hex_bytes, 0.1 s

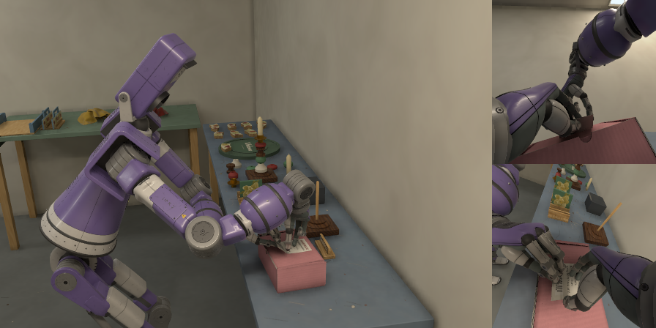R 110 723 1300, -17 96 -20, 28 25 93, 39, tips 15 19 124, 23 73 125, 6 73 125, -10 41 66. L 67 720 1310, 82 40 -40, -47 88 -8, 0, tips 15 -40 124, 23 -53 125, 6 -51 124, -10 -43 56. Base. Camera 1624, -1 34 94, 100 3 0

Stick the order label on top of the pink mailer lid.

8008008008008008009158008008008008008008008008008008008008017ED7FC800800800FFF800800800800800800800800800800800800800800800
